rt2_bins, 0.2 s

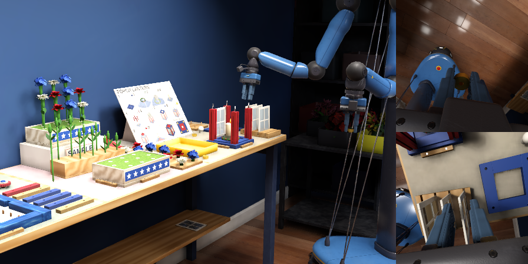R 530 -383 1031, 21 16 -96, 59 -81 0, 26. L 387 371 1008, 6 2 -100, 83 -55 3, 24. Base. Camera 1514 2176 1425, -27 -94 -21, -96 27 0

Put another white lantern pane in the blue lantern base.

0 112 117 123 128 128 127 183 128 128 128 128 128 128 254 128 128 128
